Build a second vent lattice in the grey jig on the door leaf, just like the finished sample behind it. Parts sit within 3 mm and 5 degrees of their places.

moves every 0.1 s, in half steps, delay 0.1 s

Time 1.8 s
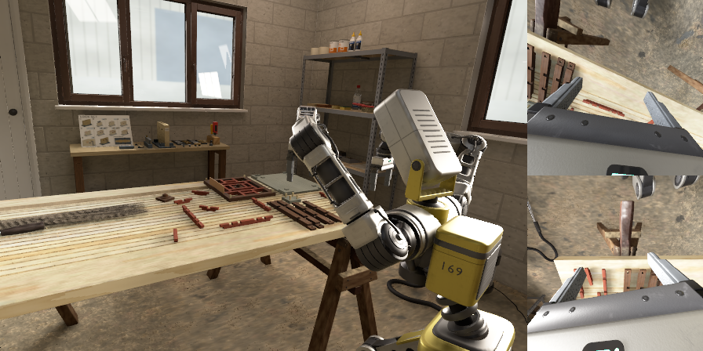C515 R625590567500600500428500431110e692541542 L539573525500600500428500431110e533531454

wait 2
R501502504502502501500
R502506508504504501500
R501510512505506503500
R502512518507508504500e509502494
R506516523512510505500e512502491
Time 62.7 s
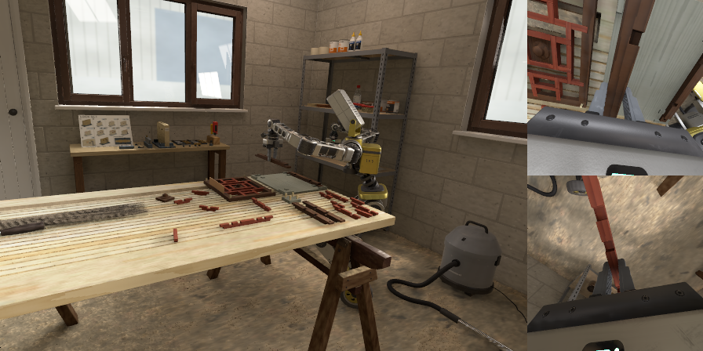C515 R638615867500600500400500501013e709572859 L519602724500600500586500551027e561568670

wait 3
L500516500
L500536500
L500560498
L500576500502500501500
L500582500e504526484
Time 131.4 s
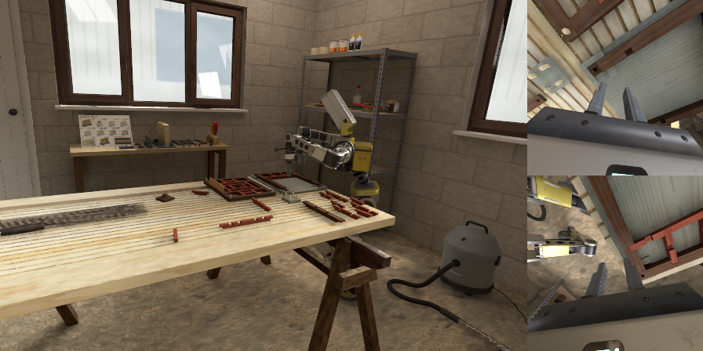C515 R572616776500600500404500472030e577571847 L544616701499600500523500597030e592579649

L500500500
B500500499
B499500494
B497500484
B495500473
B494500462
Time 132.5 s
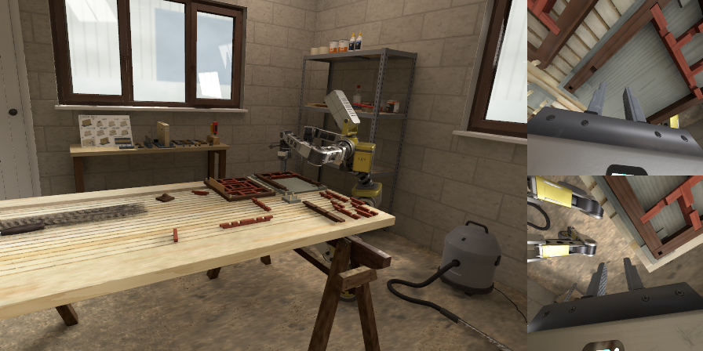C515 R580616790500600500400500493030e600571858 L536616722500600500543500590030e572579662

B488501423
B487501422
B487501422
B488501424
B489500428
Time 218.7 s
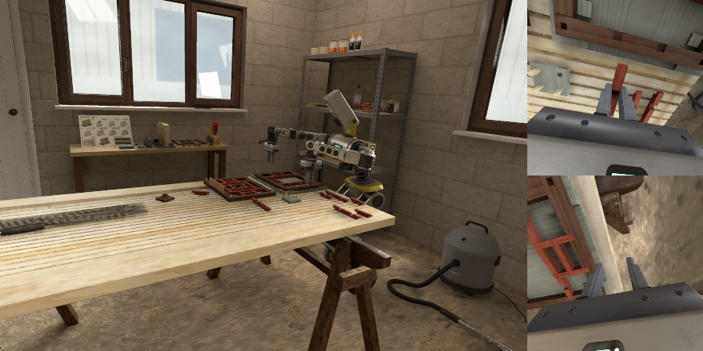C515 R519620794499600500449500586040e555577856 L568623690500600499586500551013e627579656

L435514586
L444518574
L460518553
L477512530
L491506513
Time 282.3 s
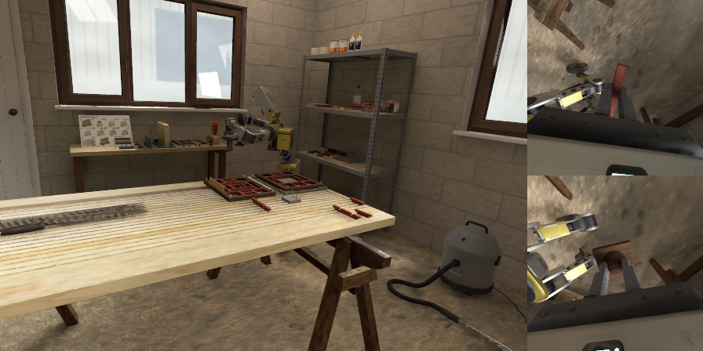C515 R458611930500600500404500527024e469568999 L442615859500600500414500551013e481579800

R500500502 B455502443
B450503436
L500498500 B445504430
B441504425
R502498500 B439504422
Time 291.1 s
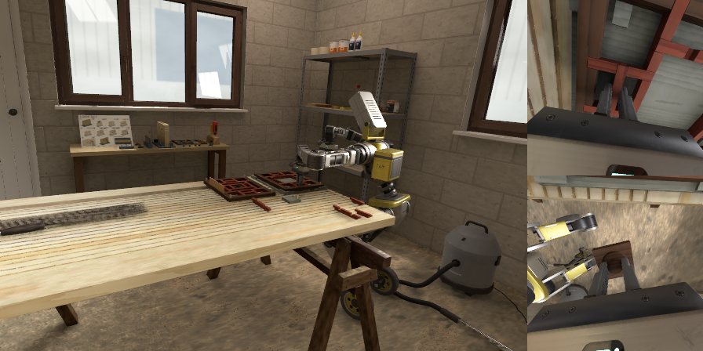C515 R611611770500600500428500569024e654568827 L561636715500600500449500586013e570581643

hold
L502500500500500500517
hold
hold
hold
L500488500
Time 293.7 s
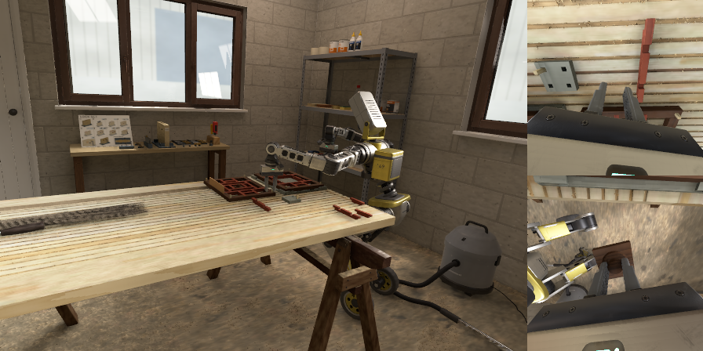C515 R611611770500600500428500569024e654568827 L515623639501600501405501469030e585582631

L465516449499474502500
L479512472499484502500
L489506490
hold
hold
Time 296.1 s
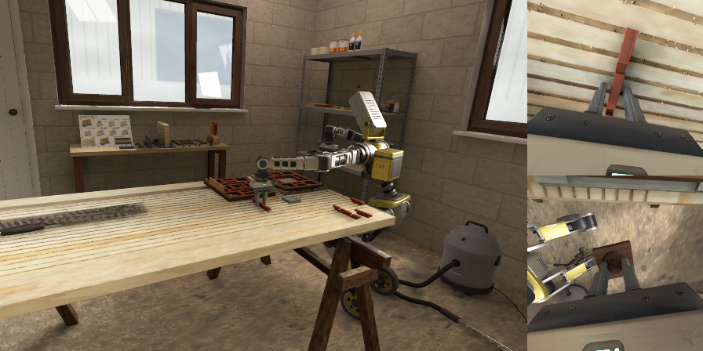C515 R611611770500600500428500569024e654568827 L505639630501600500414501449030e577582637

hold
hold
hold
L500496500
L500476500
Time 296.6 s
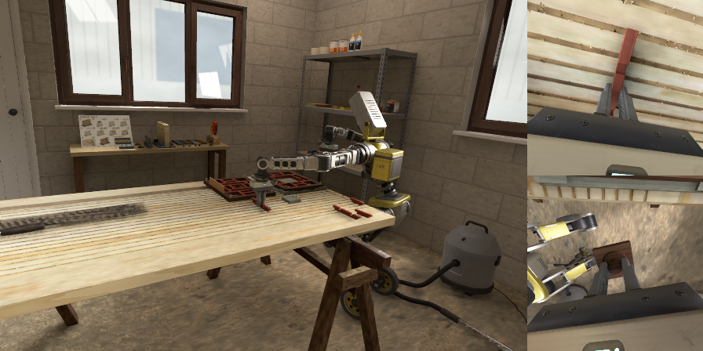C515 R611611770500600500428500569024e654568827 L505639630501600500414501449013e577582637

L501452504500502500500
L508432523500514502500
L514426548500526500500
L522446573500534500500
L528472590500536500500e512506489
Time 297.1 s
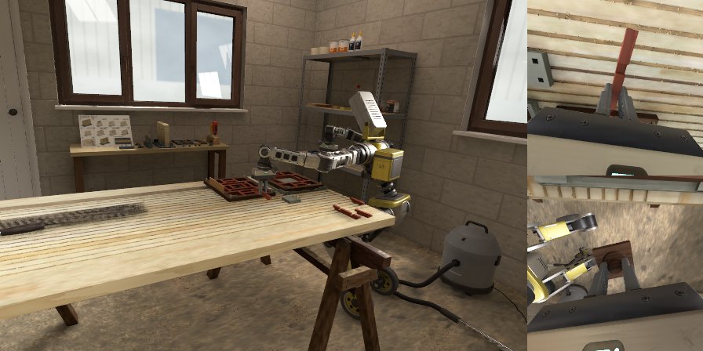C515 R611611770500600500428500569024e654568827 L507624637500600500408500461013e578581635

L532490597500536498500e506506492
L531498601500536498500e500504498
L532500603502538500500e494500501
L532502603502538500500e489498507
L532502603501536498500e483496513
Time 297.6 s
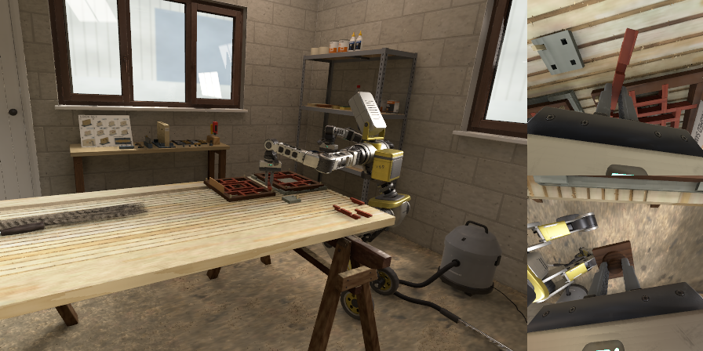C515 R611611770500600500428500569024e654568827 L515622664499600499400499495013e580582634

L532502603501536498500e478496520
L532502603502538500500e473498525
L531502601500538500500
L531500601500536500500
L531500601500536500500
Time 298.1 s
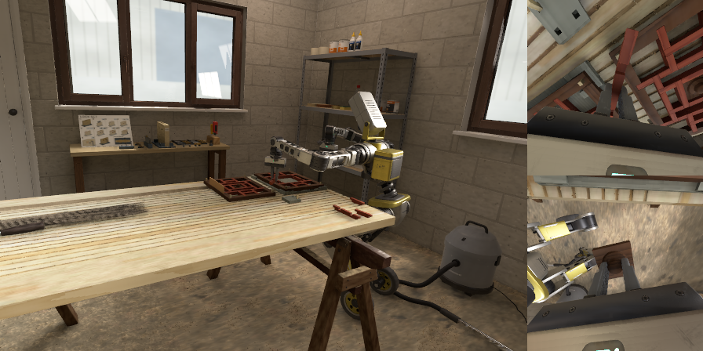C515 R611611770500600500428500569024e654568827 L523622692500600499404500529013e574581640

L531500601502536500500
L531500601501536498500e462492555
L531500600500536498500e463490559
L531500600500538500500e464488562
L531502600502538501500
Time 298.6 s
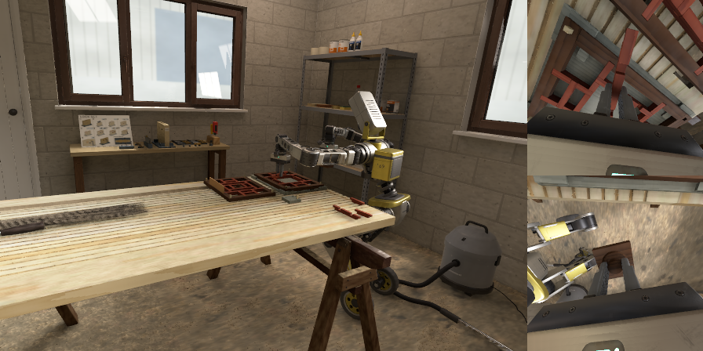C515 R611611770500600500428500569024e654568827 L532622719500600499420501560013e563579653

L531504601502536500500
L531512600500536500500
L529518594500534500500
L522518571500526500500
L513514546500518500500
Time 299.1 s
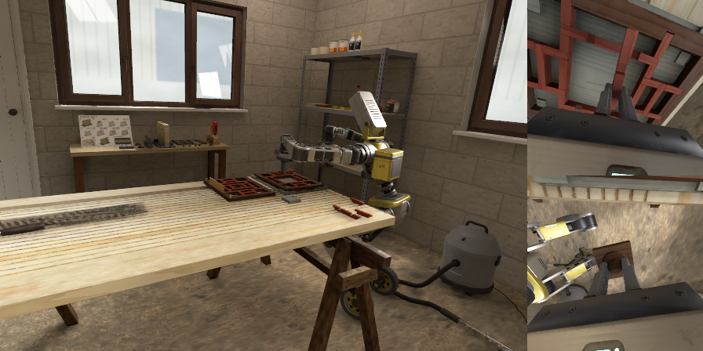C515 R611611770500600500428500569024e654568827 L540625745500600499444501583013e554578674

L508508523
hold
L500500500502500500500
hold
hold
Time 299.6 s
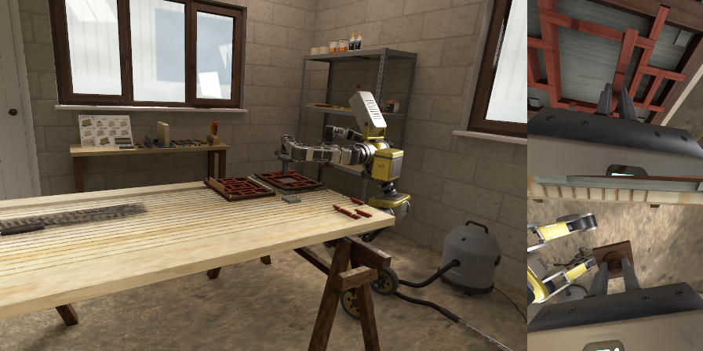C515 R611611770500600500428500569024e654568827 L541627750500600500449500586013e553579679

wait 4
L502500500
hold
hold
hold
L501510498499500502500
L504520499
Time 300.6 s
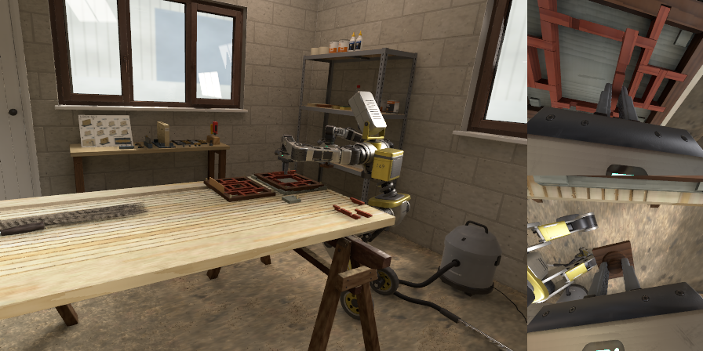C515 R611611770500600500428500569024e654568827 L541627749500600500449500586013e553579679

L502516500
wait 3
L500500500
hold
hold
L500514500
L498526500500502502500
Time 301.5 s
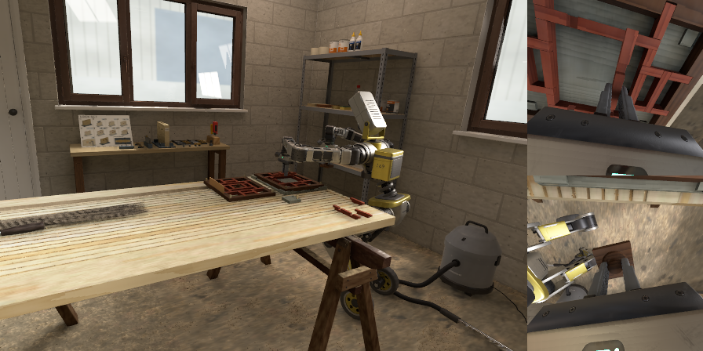C515 R611611770500600500428500569024e654568827 L542630749499600499449500586013e553580679

L498526500
L500518500500500500500
L500516500
L500516500
hold
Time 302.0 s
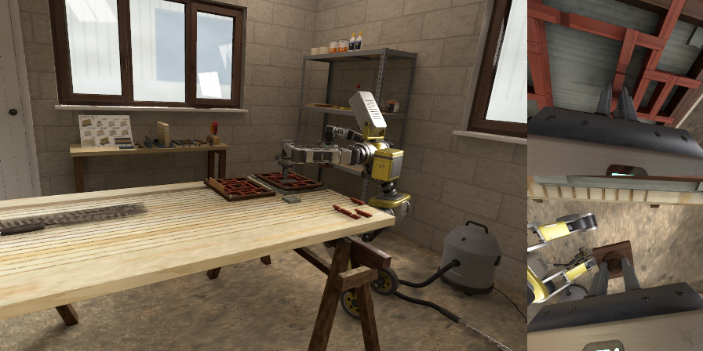C515 R611611770500600500428500569024e654568827 L541636749499600499449500586013e553582678

hold
hold
L500502500500500500517
hold
hold
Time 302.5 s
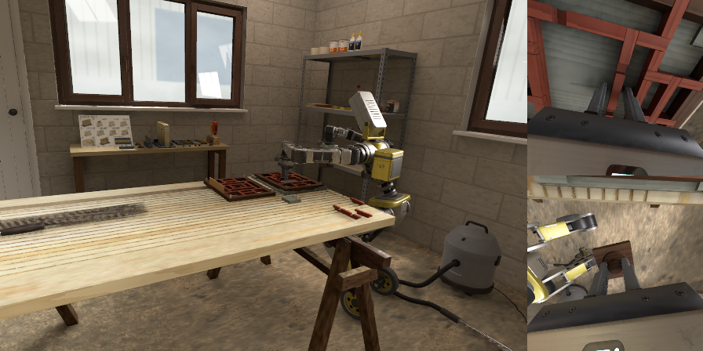C515 R611611770500600500428500569024e654568827 L541636749499600500449500586030e553582678

L500500500
R494500510 L500488500
R486500526 L500464500
R477500549 L498438492500494500500e502472493
R466500570 L492418477500484500500
R459500582 L486420452500474500500
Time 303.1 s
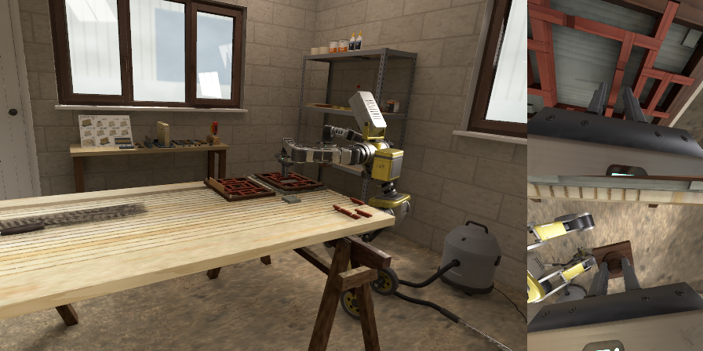C515 R608611776500600500428500569024e656569828 L541629749499600500448500585030e553579678

R456500587 L478442427500470498500
R456498587 L477470425500474498500
R458498587 L482488443500482498500
R458500587 L489496466500490500500
R456502587 L496500484500496500500
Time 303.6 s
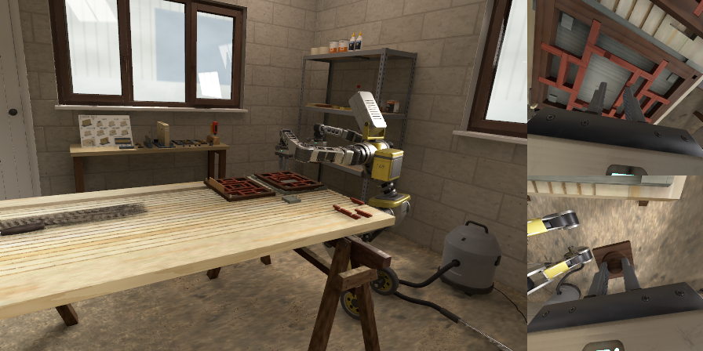C515 R596611799501600500428501569024e659570831 L537616733500600500430500571030e557576665

R457500585
R459500582
R465498568
R474500546
R485500524
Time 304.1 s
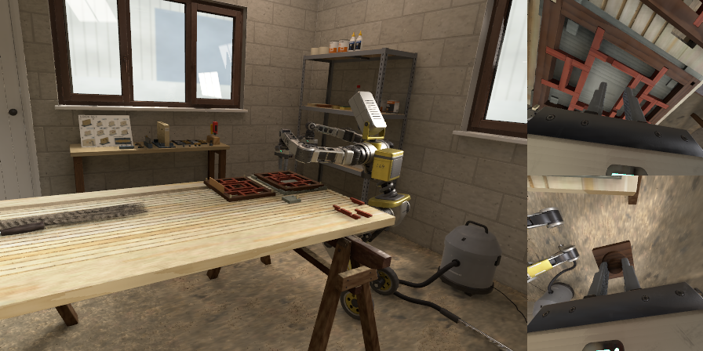C515 R585611821501600499428501569024e655570828 L536616731500600500429500570030e558577664

R494498510
R499498502
hold
hold
B500500496
B500500485
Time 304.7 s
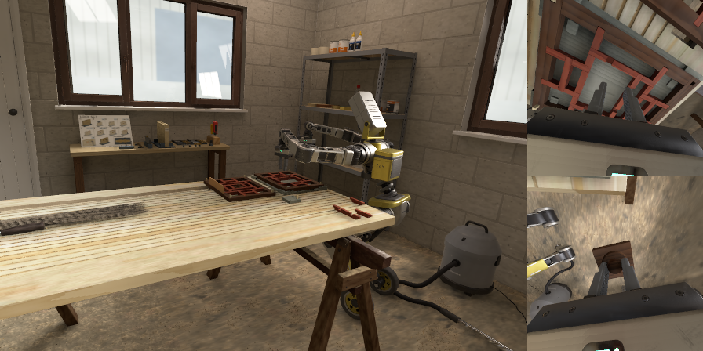C515 R583611824500600500428500569024e654570827 L536616731500600500429500570030e558577664

B500500470
R502500501 L500500502 B500500456
B500500444
L500500502 B500500435
R500500502 L500500502 B500500430
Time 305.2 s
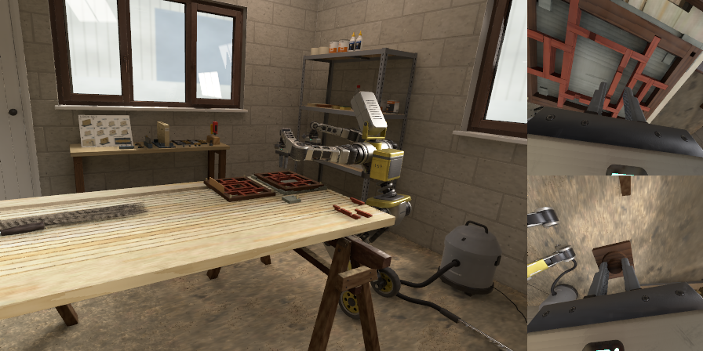C515 R597611835500600500437500578024e668570829 L538616748500600500438500579030e551577679

B500500429
B500500432
B500500439
B500500449
B500500461
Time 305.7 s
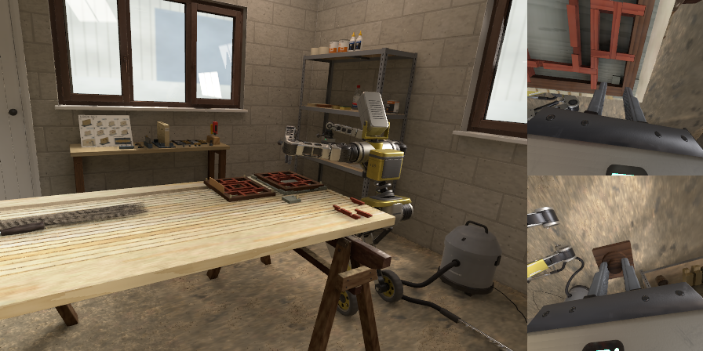C515 R628611851500600500459500591024e695570827 L549616782500600500460500592030e544577712

B500500475
R498498499 L500500498 B501500490
L497500497 B509500499
R498500499 B522500501
B536500500
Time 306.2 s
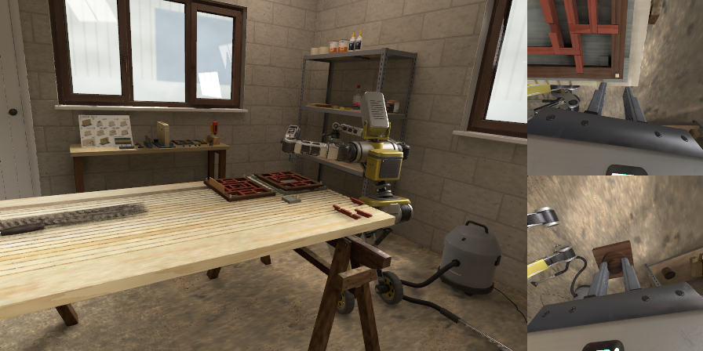C515 R638611855500600500466500594024e702570826 L554616793500600500468500595030e543577724

B548500499
B556500499
B560500499
B560500499
B556500499
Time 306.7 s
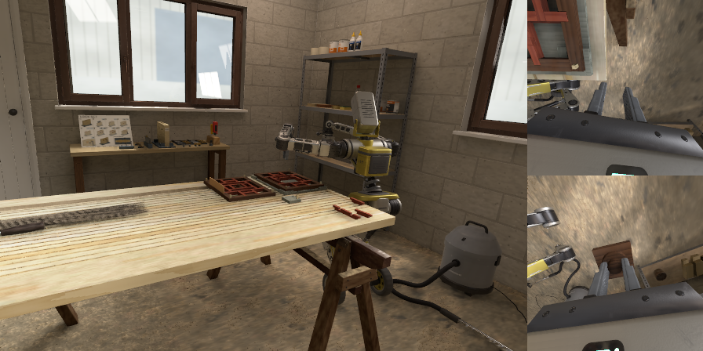C515 R628611883500600500467500594024e692570857 L544616821500600500468500595030e532577754

B548500499
B538500500
B525500500
B511500500
B502500502
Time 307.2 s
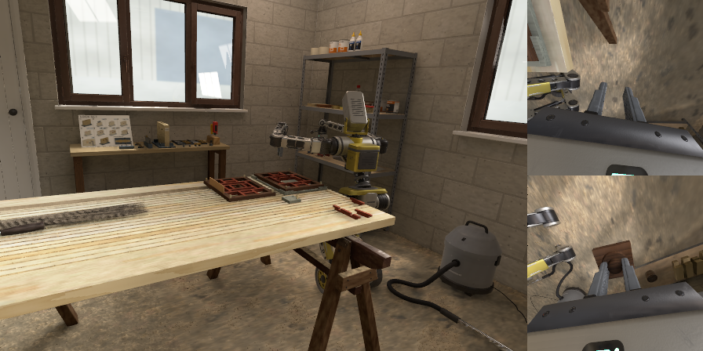C515 R621612902500600500467500594024e686570873 L537616841500600500468500595030e526577771

B500500508
B502500515
B505500521
R498500500 B507500526
B509500532
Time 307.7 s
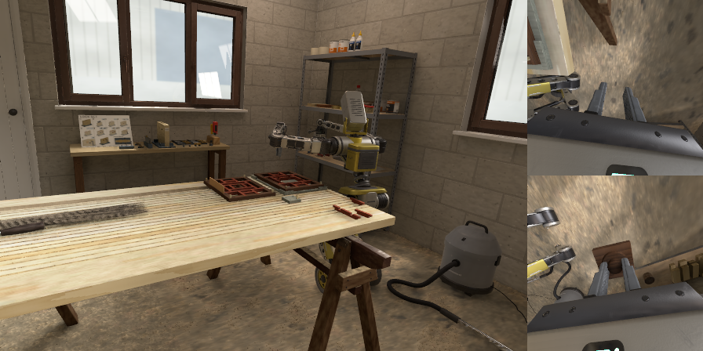C515 R616611902500600500463500593024e681570876 L534616837500600500464500593030e526577767

L500500498 B510500538
B511501544
R500500498 B512501550
B513501555
B514500559
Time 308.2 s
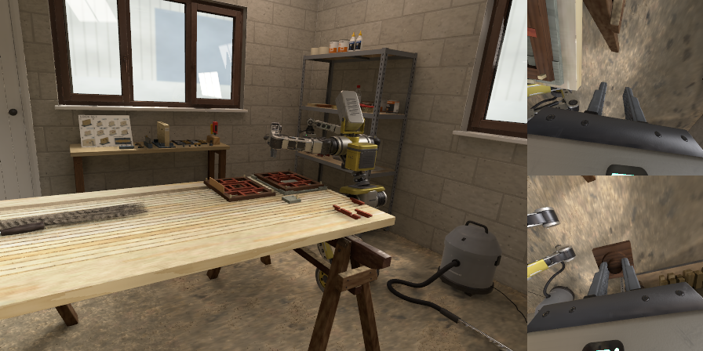C515 R594611899500600500450500586024e663570883 L523616822500600500451500587030e526577752

B515501563
B516501567
R498498499 L500500498 B517501571
B518501574
B519501577
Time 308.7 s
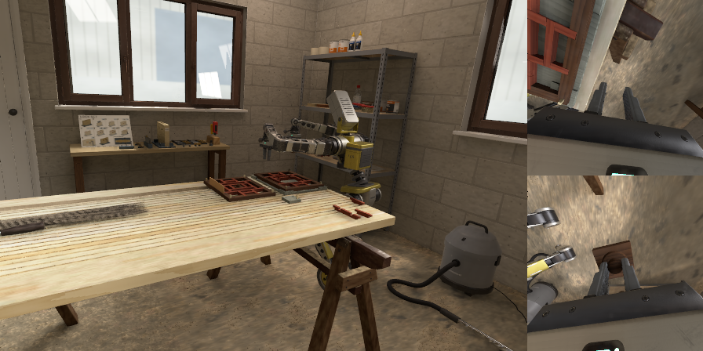C515 R561611887500600500430500572024e632570888 L511616796500600500431500572030e531577728

B519501580
B519502582
R500500500 B520502583
B520502585
B521501586
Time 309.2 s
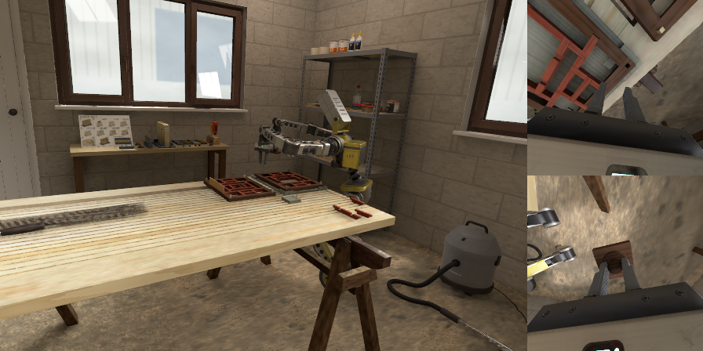C515 R526611862500600500412500547024e593570885 L506616760500600500412500548030e545577702

B521501586
B520502585
B520502584
B520502583
L500500500 B520501582
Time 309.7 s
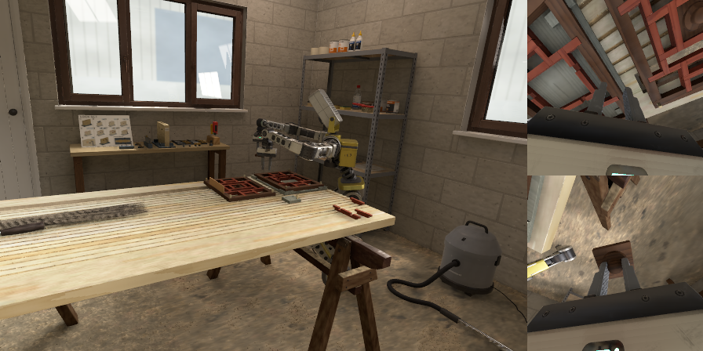C515 R499611826500600500401500517024e555570868 L512616722500600500402500518030e568577679

B519501580
B518501577
B518501574
B517501571
B516501568
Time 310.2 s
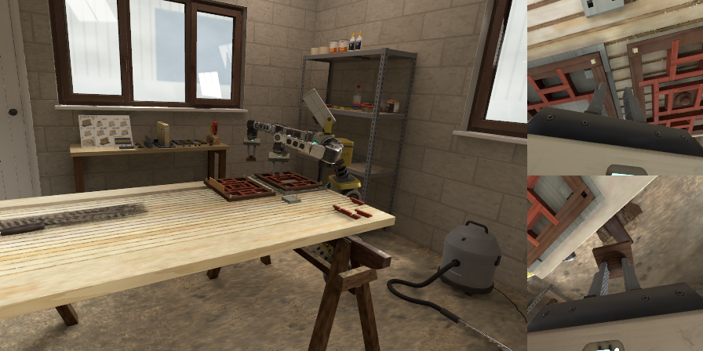C515 R484611782500600500401500484024e522570838 L530616689500600500401500486030e599577665

L500500500 B515501564
B514501559
B513501554
B512501549
R500500502 B511500544
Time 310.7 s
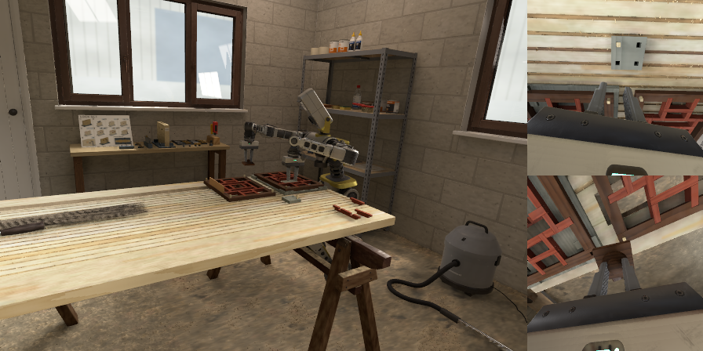C515 R483611753500600500407500464024e510570818 L547616671500600500406500465030e617577662

L498500500 B509500538
B508500533
B506500527
R498500500 B505500521
B503500514
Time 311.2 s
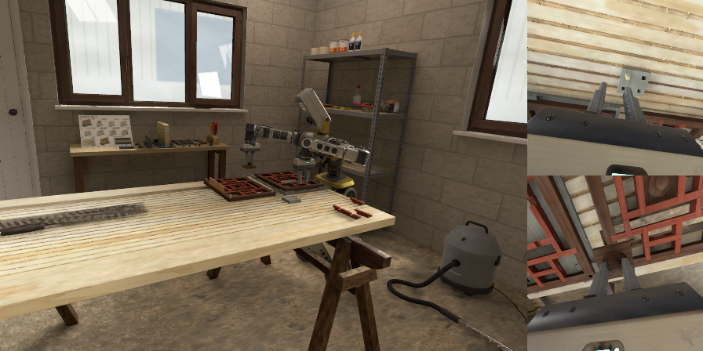C515 R485612733500600500413500452024e503570802 L560616661500600500412500453030e630577662

R499500502 L498500500 B502500508
hold
hold
hold
hold
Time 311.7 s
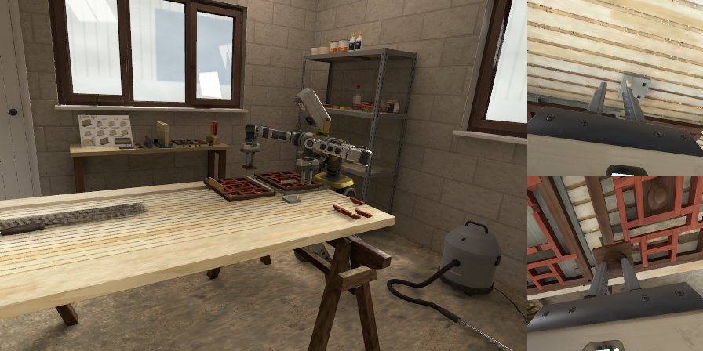C515 R486611730500600500414500449024e502570799 L563616659500600500413500450030e633577662

L515502486
L534506469
L554508450
L567510438
L574512432
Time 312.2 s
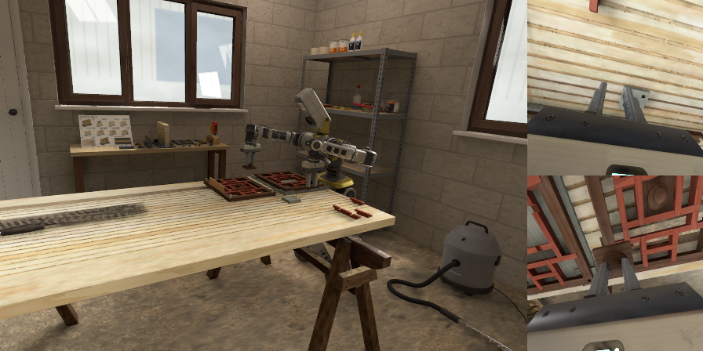C515 R486612730500600500414500449024e502570799 L571617651500600500413500450030e639578663

L574512432
L574512432
L574512432
L574514432
L572516433
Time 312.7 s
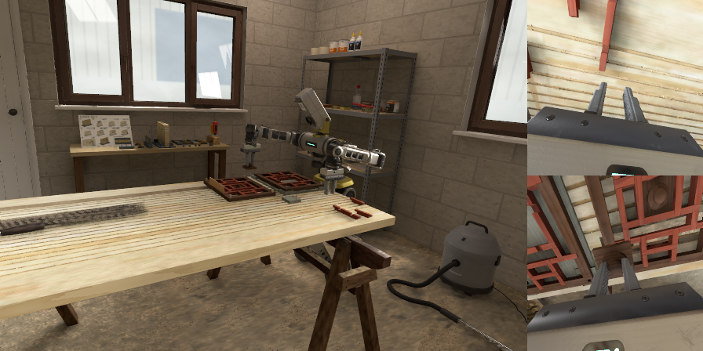C515 R486611730500600500414500449024e502570799 L591621633500600500413500450030e652580667

L572520435
L567524438
L552522452
L534516469
L515508486
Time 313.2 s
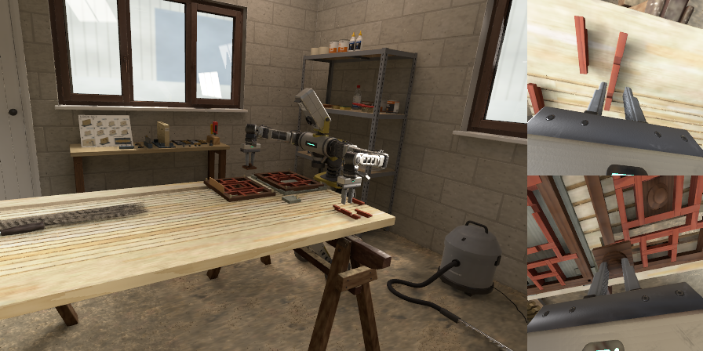C515 R486612730500600500414500449024e502570799 L608626618500600500413500450030e658581669

hold
L500500500
hold
hold
L498520507500498500500
L495542514500496500500
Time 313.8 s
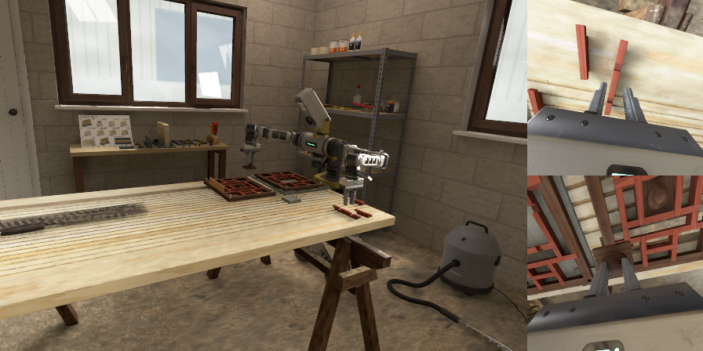C515 R486611730500600500414500449024e502570799 L609627617500600500413500450030e658581669

L497548511
L499544504
L500534502
L500524500
hold
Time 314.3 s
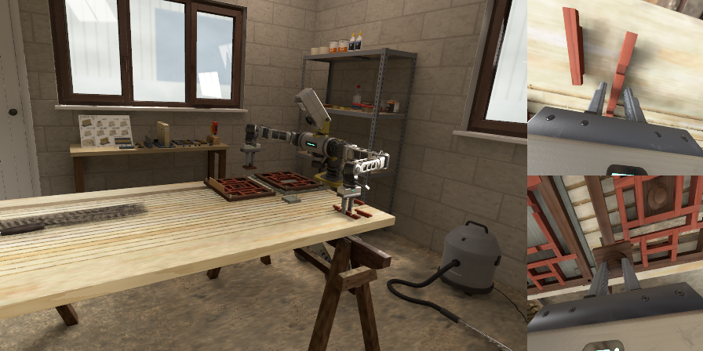C515 R486611730500600500414500449024e502570799 L609638619500600500414500449030e659581670

L500504500
hold
hold
L500498500500500500470
hold
hold
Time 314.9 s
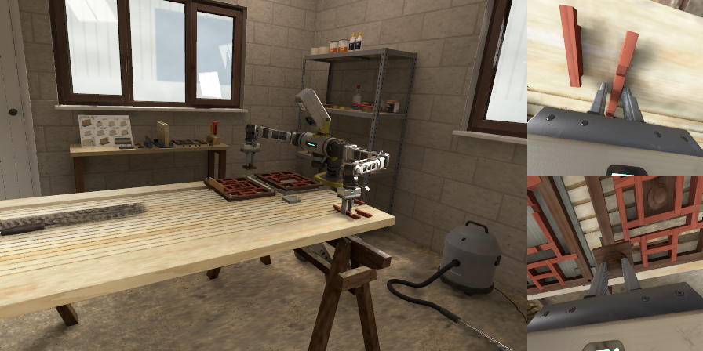C515 R486612730500600500414500449024e502570799 L609639619500600500414500449013e659582670

hold
L500496500
L500476500
L497452505500502500500
L487432524500514500500
L476426545500526500500
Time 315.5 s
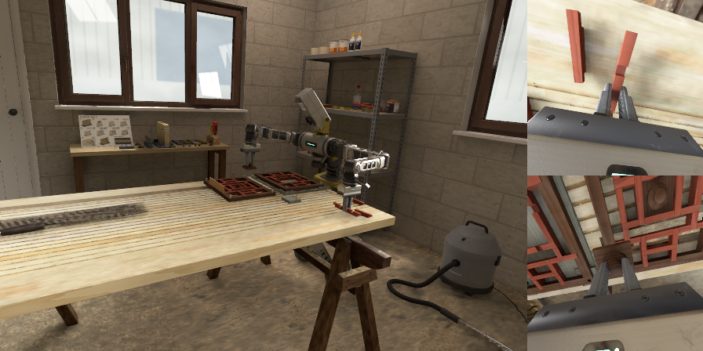C515 R486612730500600500414500449024e502570799 L609634619500600500414500449013e660581670

L465446568500534500500
L458474587502536500500
L454492596502538500500
L452498596502538500500
L452500596502536500500
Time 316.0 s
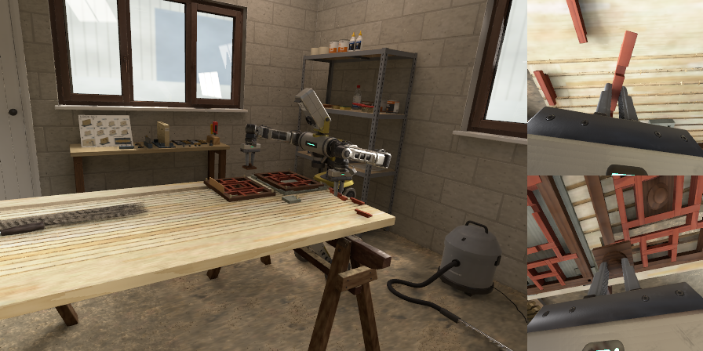C515 R486612730500600500414500449024e502570799 L599622638500600499403500477013e662580671

L450502599502536500500
L450502599502538500500
L450500597502538501500
L452500596502536501500
Re500500502 L452500596502536500500e450490479
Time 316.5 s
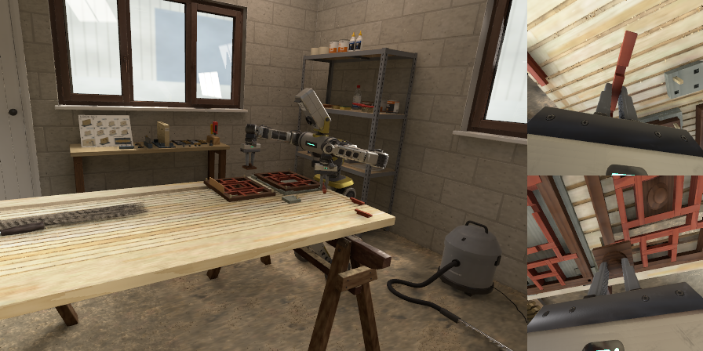C515 R486612730500600500414500449024e502570799 L586622664500600499401500512013e656581669

L452500596500538500500
L452498596500538502500
L452502598502536500500
L452500596502536500500
L452500596500536500500e397482492
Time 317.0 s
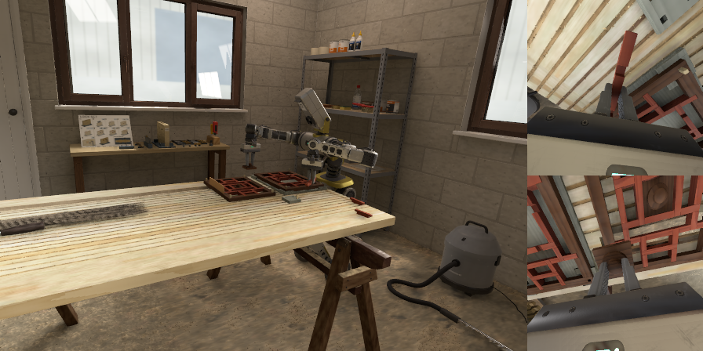C515 R486611730500600500414500449024e502570799 L572622690500600499411500545013e638578663

L452500596500536502500
L451502594500538502500
L451506594502538500500
L453512594502536500500
L456516589502534501500
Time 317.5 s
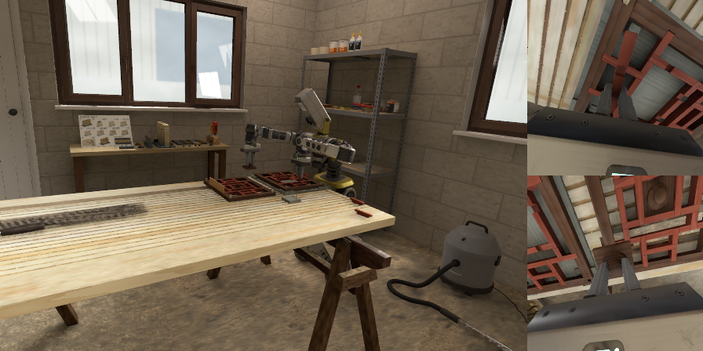C515 R486611730500600500414500449024e502570799 L559623716500600499432501573013e608575664

L466518570500528502500
L477516547500518500500
L489508521500508500500
L497502505
hold
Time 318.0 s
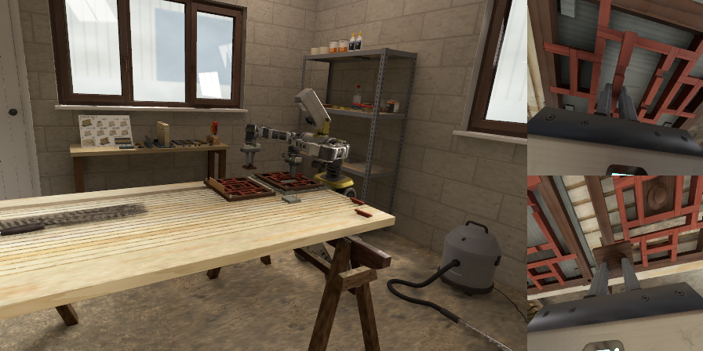C515 R486612730500600500414500449024e502570799 L551627732500600499449501586013e589576671

hold
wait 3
L500514500
L500526498
L500530498
L500526500
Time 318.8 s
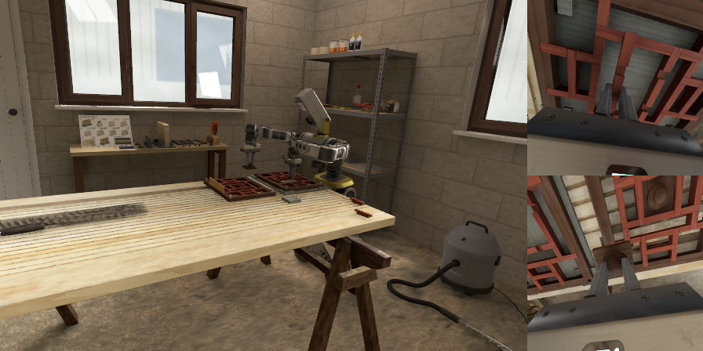C515 R486612730500600500414500449024e502570799 L551630732500600500449500586013e589578671

L500522500
L500518500
L500516500
L500514500
L500510500
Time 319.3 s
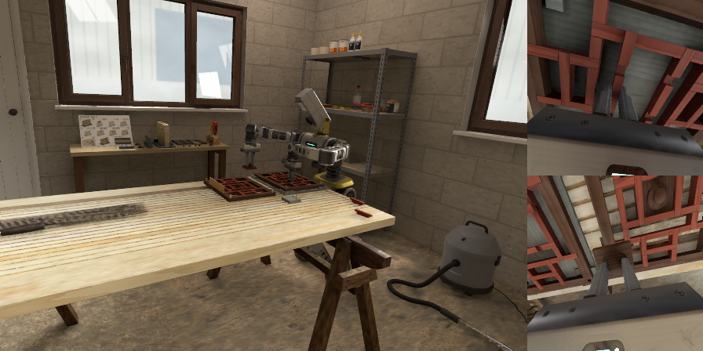C515 R486611730500600500414500449024e502570799 L551635732500600500449500586013e589581671

hold
hold
L500502500500502500517
hold
L500502500500500500500
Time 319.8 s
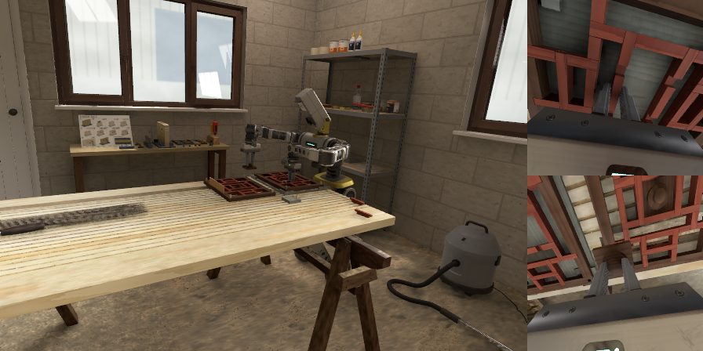C515 R486612730500600500414500449024e502570799 L551637732500600500450500586030e589581670

hold
L500488500
L500466500
L509446487500506500500e515466494
L524436465500516500500
